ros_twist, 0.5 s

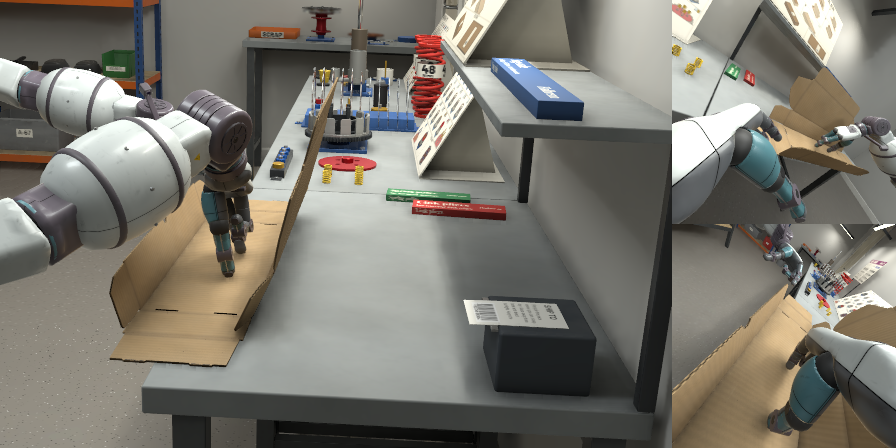R 660 3 762, 13 0 -99, 3 100 0, 54, tips 20 6 153, 20 108 154, 9 54 91. L 507 365 802, -2 -95 -32, -100 2 0, 75, tips 21 9 153, 22 -118 155, 8 -55 93. Base. Camera 867 -1323 1221, -3 96 -29, 100 5 4

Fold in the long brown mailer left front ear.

right_twist: {linear: {x: 0.000, y: 0.000, z: 0.000}, angular: {x: 0.00, y: 0.00, z: 0.00}}
right_gripper: {position: 0.052}
right_thumb: {thumb_x: 0.000, thumb_y: 0.000, thumb_z: 0.000}
right_index: {index_x: 0.000, index_y: 0.000, index_z: 0.000}
right_middle: {middle_x: 0.000, middle_y: 0.000, middle_z: 0.000}
left_twist: {linear: {x: 0.002, y: -0.009, z: -0.006}, angular: {x: 0.00, y: 0.00, z: 0.00}}
left_gripper: {position: 0.051}
left_thumb: {thumb_x: 0.000, thumb_y: -0.021, thumb_z: 0.000}
left_index: {index_x: -0.001, index_y: 0.035, index_z: 0.000}
left_middle: {middle_x: 0.000, middle_y: 0.000, middle_z: 0.000}
cmd_vel: {linear: {x: 0.000, y: 0.000}, angular: {z: 0.000}}
